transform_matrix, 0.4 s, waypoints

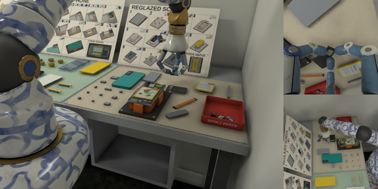R 596 -111 42, 1 0 -100, 60 -80 1, 19, tips 0 -17 132, 15 9 133, -16 9 133. Base. Camera -152 -419 324, 78 46 -42, 52 -85 3
matrix: 0.801 0.599 0.008 0.596 0.599 -0.801 -0.001 -0.111 0.006 0.005 -1.000 0.042; gripper: 0.019; thumb: 0.000 -0.017 0.132; index: 0.015 0.009 0.133; middle: -0.016 0.009 0.133
base: 0.000 0.000 0.000

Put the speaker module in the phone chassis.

matrix: 0.408 0.913 0.012 0.488 0.913 -0.408 -0.010 -0.107 -0.004 0.015 -1.000 0.052; gripper: 0.005; thumb: 0.000 -0.015 0.130; index: 0.011 0.007 0.130; middle: -0.011 0.006 0.130
